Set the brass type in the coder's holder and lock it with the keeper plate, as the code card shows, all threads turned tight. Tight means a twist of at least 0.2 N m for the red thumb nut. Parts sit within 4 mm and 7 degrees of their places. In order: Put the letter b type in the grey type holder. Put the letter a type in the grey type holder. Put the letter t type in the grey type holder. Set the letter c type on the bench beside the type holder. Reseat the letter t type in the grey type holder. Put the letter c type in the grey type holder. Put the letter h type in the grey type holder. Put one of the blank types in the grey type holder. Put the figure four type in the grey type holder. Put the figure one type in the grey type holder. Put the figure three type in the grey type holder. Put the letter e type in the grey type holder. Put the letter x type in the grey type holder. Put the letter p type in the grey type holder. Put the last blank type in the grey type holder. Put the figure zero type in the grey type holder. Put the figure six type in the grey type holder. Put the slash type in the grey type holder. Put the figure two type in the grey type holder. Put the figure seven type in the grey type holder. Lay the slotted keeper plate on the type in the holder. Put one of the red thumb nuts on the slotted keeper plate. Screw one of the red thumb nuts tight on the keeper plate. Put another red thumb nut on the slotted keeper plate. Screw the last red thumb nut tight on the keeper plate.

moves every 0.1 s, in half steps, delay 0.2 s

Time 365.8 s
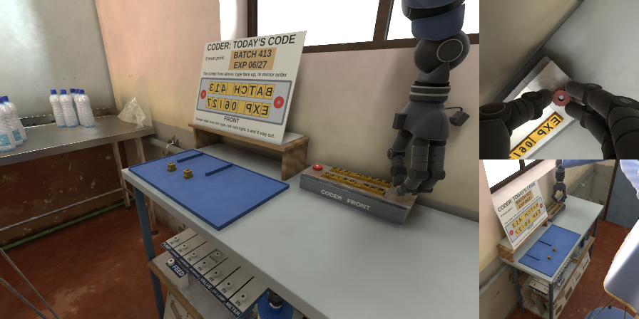C521 R588559365500600500494500400015t500480677i515517678m485519678e530435278

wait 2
R497498498500542500500t500506498i500496499m500495499
R498500496500586500500t500511495i500493497m500492497
R498500496499602502500t500515494i500489496m500489496e506532499
R497500498499602502500i500490496m500489496
R497498498500602500500
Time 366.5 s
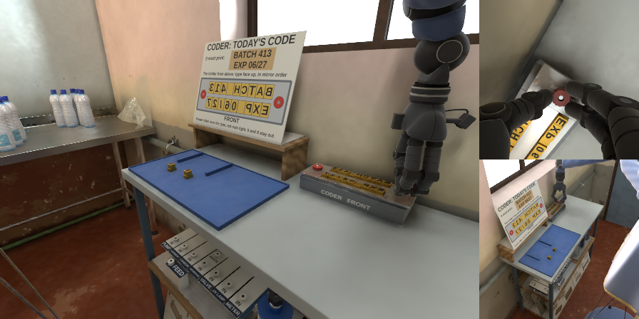C521 R588560365500600500474500404015t500481677i515517678m485519678e531438277

R497500498500600500500
R497500498500600500500e504526501
R497500498500600503500
R497498498500600503500
R497500498500600500500
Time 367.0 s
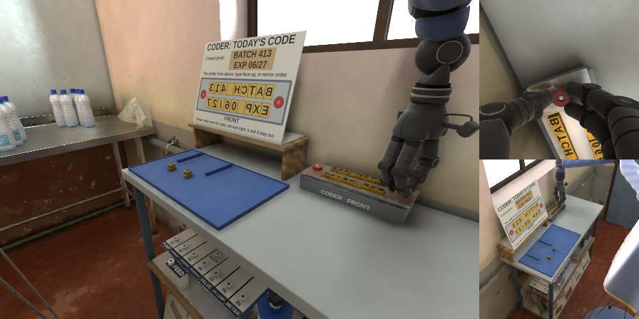C521 R588560365500600500407500463013t500481676i515516677m485518678e532444275

R496500499500602500500e503524502
R496498499500602500500
R496498499500600503500
R496500499502600501500
R496500499500600500500e502520501
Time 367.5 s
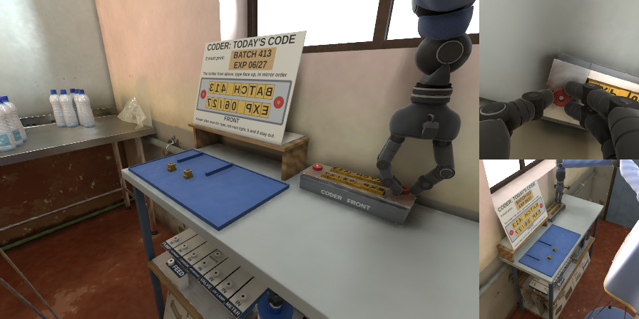C521 R588560364500600500415500552013t500482676i515516677m485518678e532450273

R496498499500600500500
R497498500502600501500
R497500500502600501500
R497500500502602501500e503520507
R497498500500602500500
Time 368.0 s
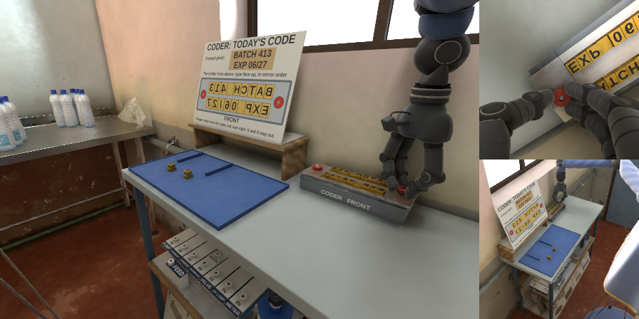C521 R587560364500600500499500600013t500482676i515516677m485518678e533455271

R499498502500600500500
R499500502502598501500e501516508
R499498502502596501500e501506506
R500498500500596500500e501504506
R500500500500596500500i500491497e500500510
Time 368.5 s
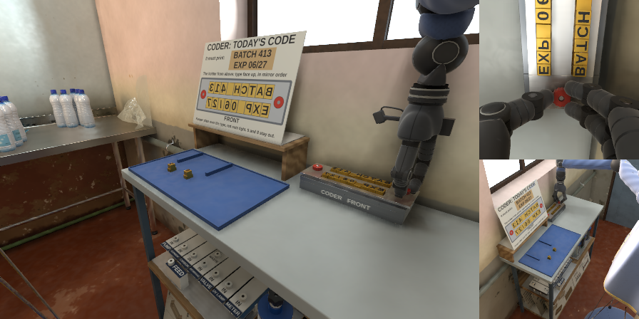C521 R587560364500600500573500568013t500482676i515516677m485518678e533459271

R498500499500572500500t500506498i500496499m500495499
R500498497500534500500t500500499i500501500m500501500
Rt500499500i500502500m500502500
Rt500499500i500502500m500502500
hold
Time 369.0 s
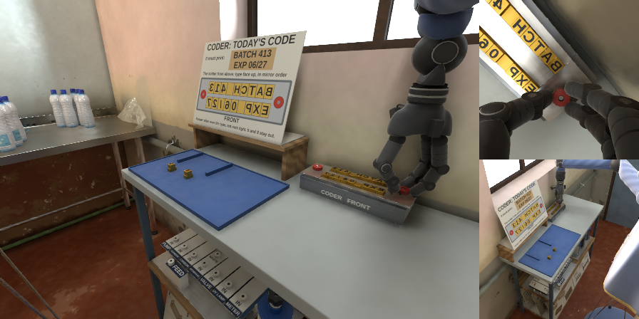C521 R587560365500600500600500500014t500481677i515516677m485518678e533459272

R497498498
R497496498498474499500t500498499i500504500m500502500
R497490498498434499500i500504500
R497488498500410500500i500504500e500478507
R497490498500404500500t500499500i500501500e498468506
R497492500500406497500e500478507
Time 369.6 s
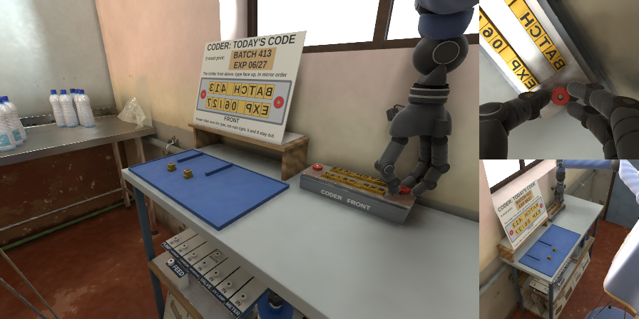C521 R587560364500600500599500511021t500477677i515520677m485521678e533458271

R497498500498406499500e499486509
R500496500500404500500i500500501m500501500
R501496498500400500500
R500494500501400498500i500501500
R498496499500400497500e499480512
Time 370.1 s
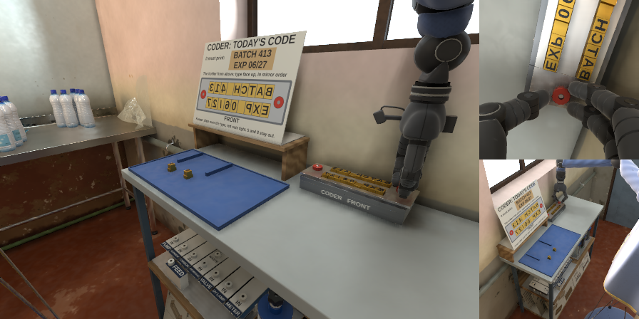C521 R587559364500600500547500588023t500476676i515522678m485522678e532451272

R498498499498402499500
R499494502498402499500
R499498502498400499500
R499496502500400500500e498482513
R499496502500400500500
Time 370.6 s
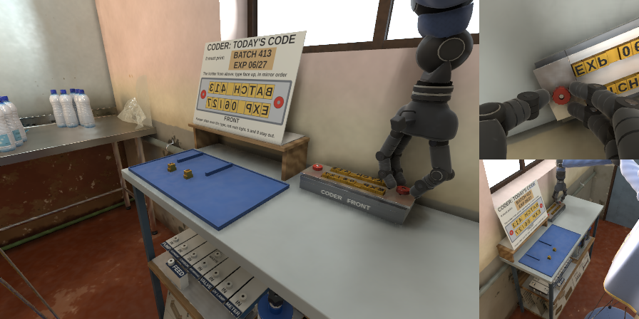C521 R588559364500600500467500594024t500476676i515523678m485523678e532446274

R499494502500400497500
R498496503500400497500e497480515
R498494503501400498500
R496496502500398500500
R497496500498396499500e496478519
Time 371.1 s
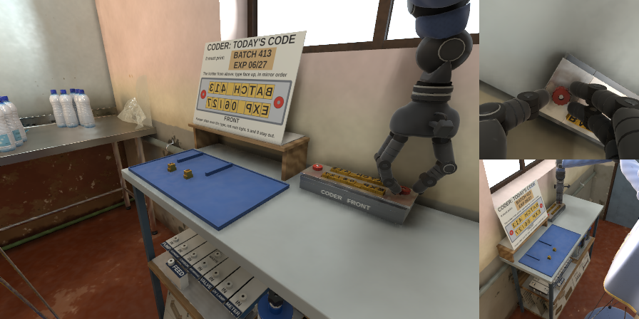C521 R588559364500600500402500522024t500476676i515523678m485523678e531440276

R496498502498396499500
R495496504500396500500t500503500i500497500m500497500
R494502501501396498500t500502500i500499500m500499500e496480519
R496504499501398498500t500500501i500500501
R496502499501428498500t500501500i500496500m500496500
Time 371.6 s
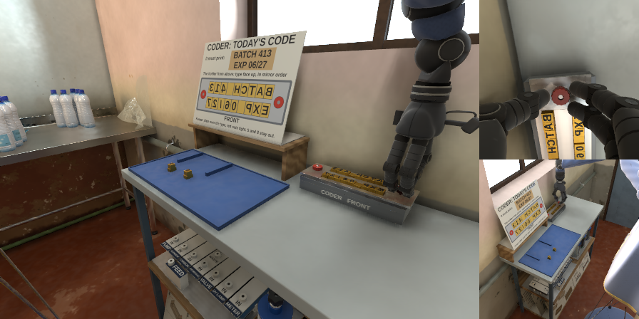C521 R588559365500600499420499440024t500476676i515523678m485523678e530433280

R497500500500468500500t500499500
Ri500495500m500496500
Ri500496500m500495500
Ri500496500m500501500
Ri500498500m500499500
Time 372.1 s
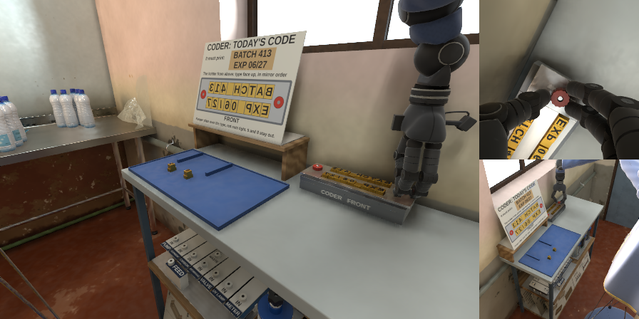C521 R588560365499600500469500405019t500477677i515518678m485519678e529429282

Rt500505499i500497499m500497499
Rt500508498i500495498m500494498
R497496500500530500500t500507498
R497496500500572500500t500507498i500494498m500494498
R498496499500598500500t500508497i500493497m500492497e509536491
R498496499500604500500t500510496i500492497m500491497
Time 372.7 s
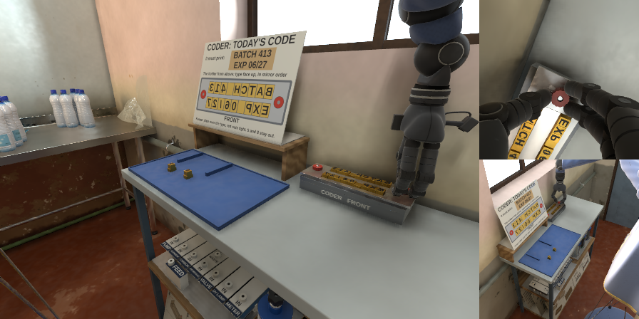C521 R588560365500600500455500411016t500479676i515516678m485517678e529430281

R498496499500604500500t500511495i500491496m500490496e508534496
R498496499500604500500t500512495i500490496m500489496
R498496499500604500500
R497496498500602500500e507534497
R497496498500602500500
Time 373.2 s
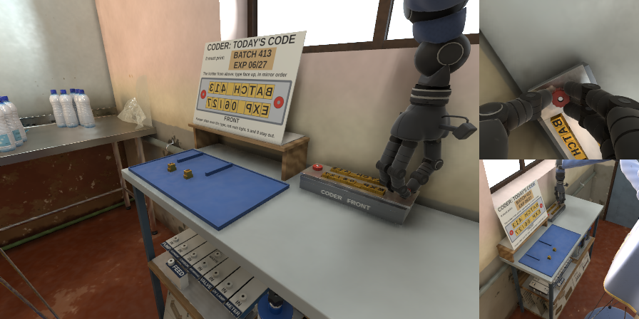C521 R588560364500600500401500485014t500480676i515515677m485517678e531437277

R498496499502600501500e504524498
R497496498502600501500
R497496498500600500500
R497496498500600500500
R497496498500600500500e503522502
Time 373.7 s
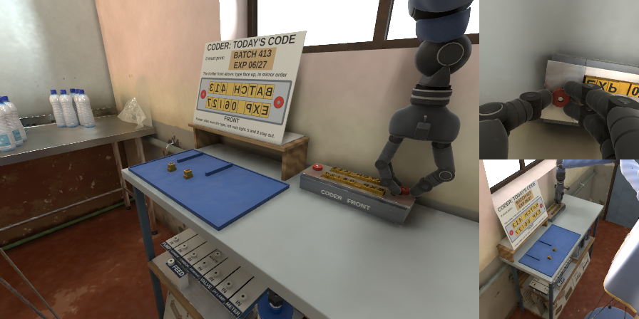C521 R587561364500600500429500570014t500480676i515515677m485517678e532444274

R497496498500600500500
R497494498500600500500
R497496498502600501500
R497496498500600503500e502520504
R497496498499600502500
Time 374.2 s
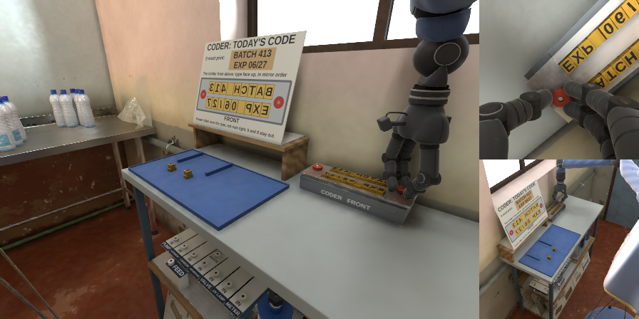C521 R587561364500600500513500599014t500480676i515515678m485517678e532450272

R497496500500600500500
R496496499500600500500
R496496499500600500500e503520507
R497496500500600500500
R497496500500592500500
